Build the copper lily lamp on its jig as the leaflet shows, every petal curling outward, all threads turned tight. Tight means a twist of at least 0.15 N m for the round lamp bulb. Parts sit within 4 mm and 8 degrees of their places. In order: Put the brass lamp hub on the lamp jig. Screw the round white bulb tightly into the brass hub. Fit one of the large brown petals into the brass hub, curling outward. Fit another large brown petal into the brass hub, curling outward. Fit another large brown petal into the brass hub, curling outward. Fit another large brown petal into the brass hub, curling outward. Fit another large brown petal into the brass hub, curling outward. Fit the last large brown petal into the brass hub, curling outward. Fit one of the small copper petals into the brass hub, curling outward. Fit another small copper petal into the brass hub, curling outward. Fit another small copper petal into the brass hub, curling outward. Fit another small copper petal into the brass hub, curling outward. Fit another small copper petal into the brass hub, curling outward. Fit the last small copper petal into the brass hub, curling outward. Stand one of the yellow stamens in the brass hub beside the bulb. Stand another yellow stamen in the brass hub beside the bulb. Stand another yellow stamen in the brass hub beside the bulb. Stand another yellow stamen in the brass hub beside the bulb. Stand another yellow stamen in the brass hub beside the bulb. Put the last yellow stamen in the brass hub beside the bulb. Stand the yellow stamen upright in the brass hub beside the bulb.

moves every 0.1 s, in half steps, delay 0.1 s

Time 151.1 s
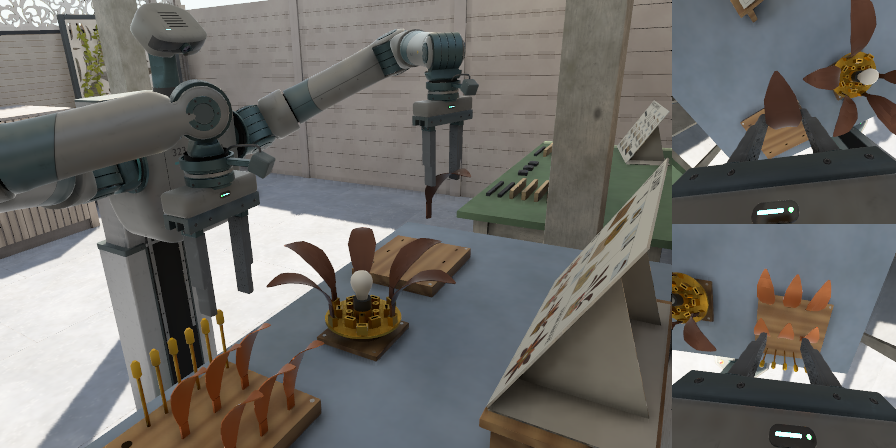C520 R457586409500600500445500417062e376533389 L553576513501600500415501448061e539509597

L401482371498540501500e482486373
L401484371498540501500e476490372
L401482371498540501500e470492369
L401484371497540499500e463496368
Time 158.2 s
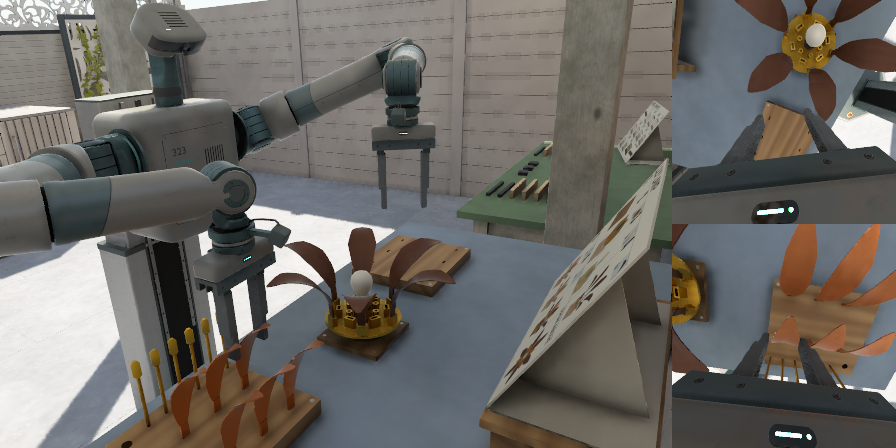C520 R458616425500600500445500417054e382543387 L535587513500600498400500507073e541515599

L558492638e485526621
L552492621
L542494601
L532494576
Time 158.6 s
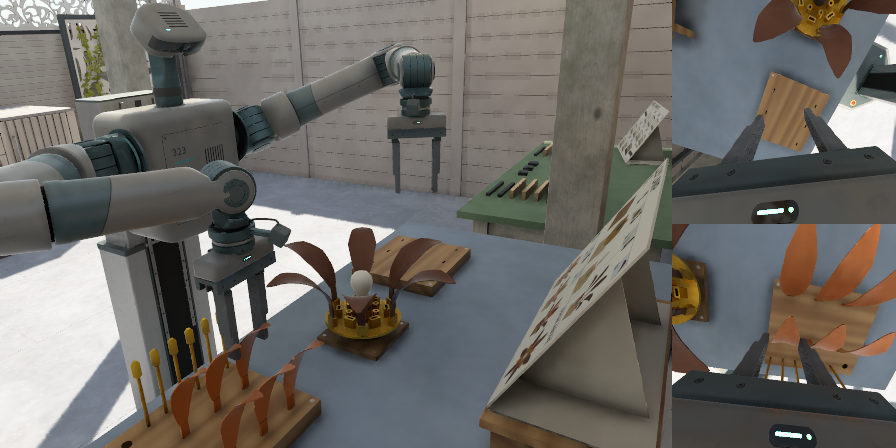C520 R458615426500600500445500417054e382543387 L545586535500600499400500507073e539519621

L523496554
L512496532
hold
hold
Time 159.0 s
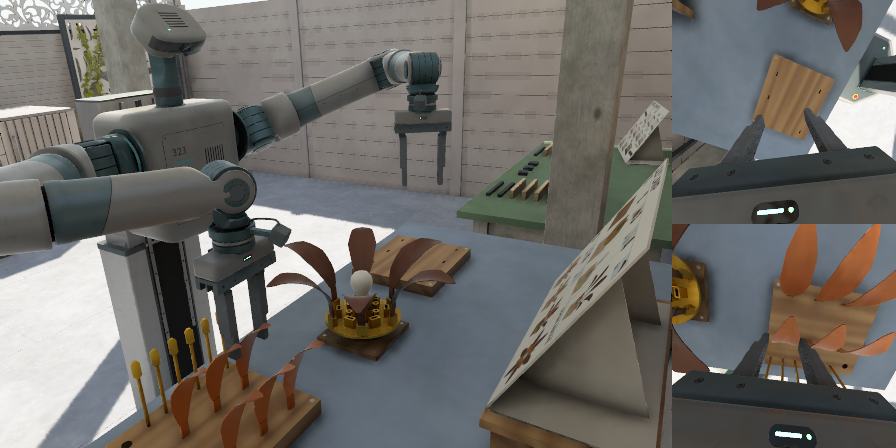C520 R458615426500600500445500417054e382543387 L549585546500600499400500507073e537522630

L499498503
hold
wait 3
L496500498
hold
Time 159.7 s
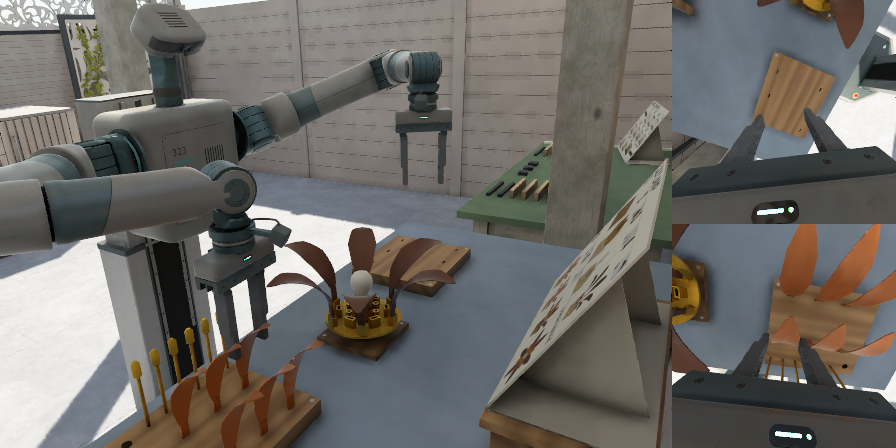C520 R458615426500600500445500417054e382543387 L550585547500600500400500507073e536522631

hold
hold
hold
R498498501500500500460
R498498501500500500460
